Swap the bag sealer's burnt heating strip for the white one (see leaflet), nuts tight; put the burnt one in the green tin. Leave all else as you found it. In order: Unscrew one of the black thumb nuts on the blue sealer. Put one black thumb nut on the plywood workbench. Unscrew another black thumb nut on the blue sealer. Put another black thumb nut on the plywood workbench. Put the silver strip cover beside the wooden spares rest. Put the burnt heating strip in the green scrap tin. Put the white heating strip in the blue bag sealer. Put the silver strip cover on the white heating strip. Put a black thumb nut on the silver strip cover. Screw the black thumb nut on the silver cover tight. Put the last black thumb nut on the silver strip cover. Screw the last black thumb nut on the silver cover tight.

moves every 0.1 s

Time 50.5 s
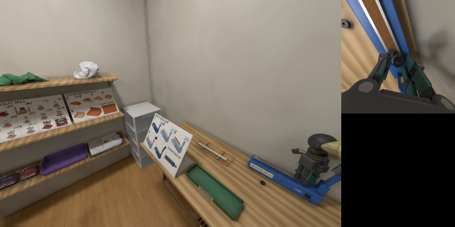C526 R684647351511599496599489493033e674555238

R500499500505548498500
R500500500505546498484
R499500501503531498500
R499499500
R499499501499484501500e502505498
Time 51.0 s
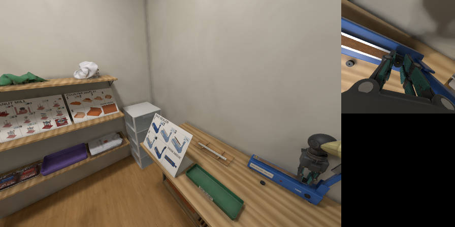C526 R684647351511599496575489434022e673553239

R499499501496461502500
R499499500495451502493
R499499500495449502500
R499498501494450502500
R499499501494450502500
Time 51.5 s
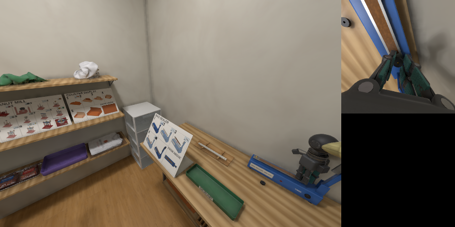C526 R684647351510599496598490515021e674556238

R499498501495450502500
R499498500495450502500
R499498500494450502500
R499499500494451502500e502507500
R499499501494451502500
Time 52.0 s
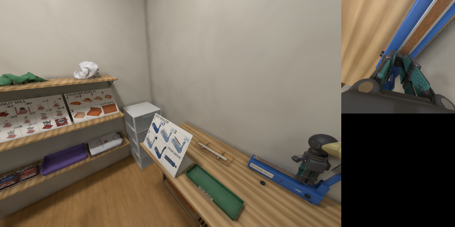C526 R684647350511599497545498589021e675558236

R499499500494450502500
R500499500494450502500
R500499500493450502500
R500499500493450502500
R500499500494450502500
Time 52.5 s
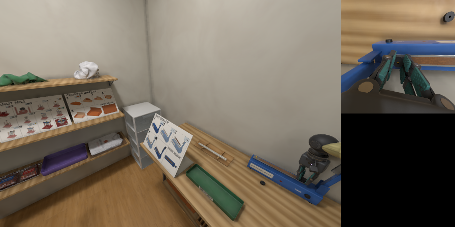C526 R684647350510599497452507588021e676560236

R500499500494451501500
R500499500494454501500e500504502
R499499500496471500500
hold
hold
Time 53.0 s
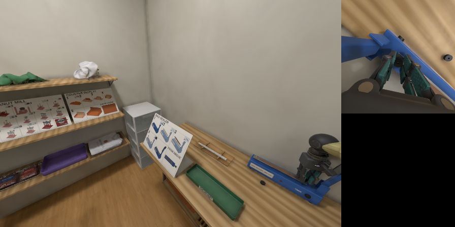C526 R684647350510599497410511542021e676561236

hold
R500499500502521499511
R500499500504542498500
R499499500505549497500
R499499501505549497500
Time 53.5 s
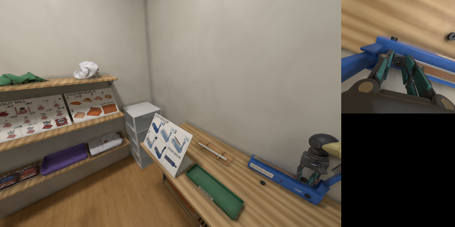C526 R684647350510599496441509580032e676560236

R499499500505549498500e500500501
R499500500505549498500
R500500500505548498500
R500499500505548498500
R499499500505549498500
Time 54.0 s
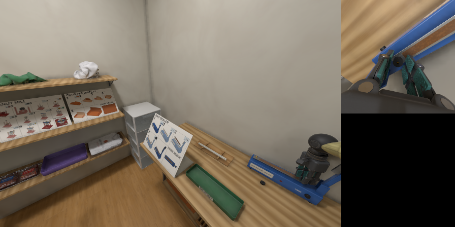C526 R684647350510599496530501595032e675559237

R499499500505549497500
R499500500505549497500
R499500501506549498500
R499499501506549498500e500499500
R500499500505549498500
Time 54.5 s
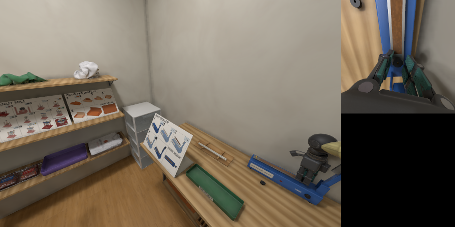C526 R684647351511599496595491531032e675557238

R500499500505548498500
R499499500505548498500
R499499500505549498500
R499500500505546498484
R500500500503531498500
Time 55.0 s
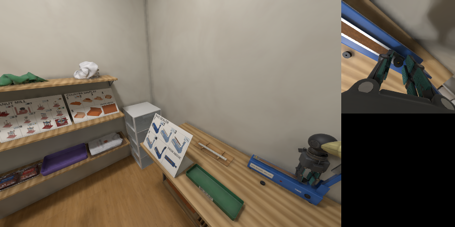C526 R684647351510599496581489443031e674554239

R500499500501511499500
R499498501499484500500
R499498501496461501500
R499498500495451502492e503509498
R499498500494450502500
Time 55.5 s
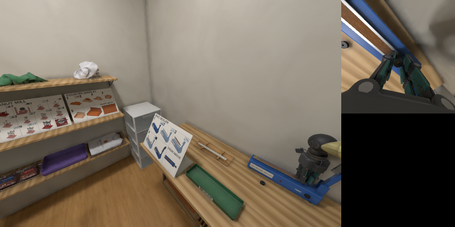C526 R684647350510599496597489477022e674555238

R499498500494450502500
R499498501495450502504
R499499501495450502500
R499498500494450502500
R499498500494450502500
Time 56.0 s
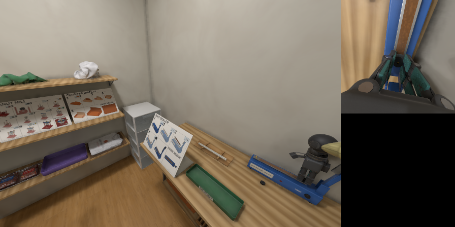C526 R684647350511599497574494567021e675557237

R499499500494451503500
R499499500494451503500
R499499500494450502500
R499499500494450502500
R499499500493450502500e501506501
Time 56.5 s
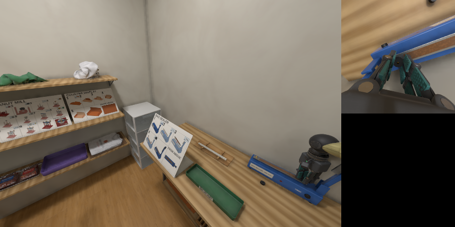C526 R684647350510599497489504599021e675559236

R499499500493450501500
R500499500494451501500
R500499500494451501500
R500499500494454501500
R500499500496471501500
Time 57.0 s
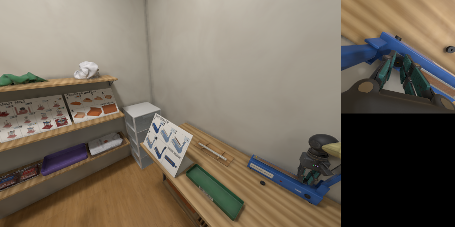C526 R684647350510599496414511549022e676561236

hold
hold
hold
R499499500502521498511
R499499500504542498500
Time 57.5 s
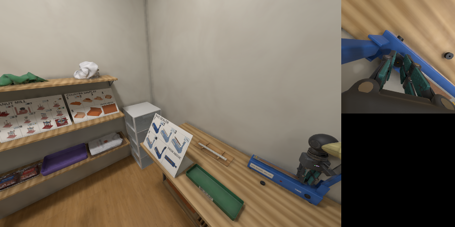C526 R684647350510599496416511553026e676561236

R499499500505548498500e500500499
R500500500505549497500
R500500500505549497500
R499499501506549498500
R499499501506549498500
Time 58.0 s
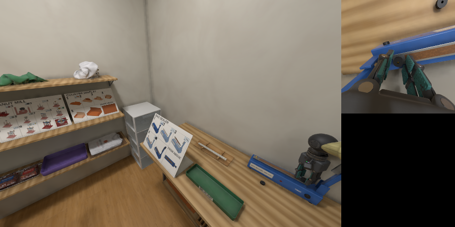C526 R684647351511599496494504600033e675560236

R499499500505548498500
R499499500505548498500
R499499500505549498500
R499500500505549498500e499498502
R499500501505549498500
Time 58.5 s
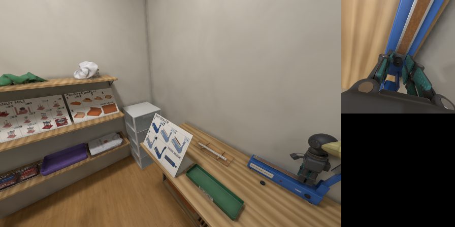C526 R684647351510599496577495564033e675557237

R499500501505549497500
R500499500505549497500
R500499500506548498500
R499499500506548498500e500498499
R499499500505549498500
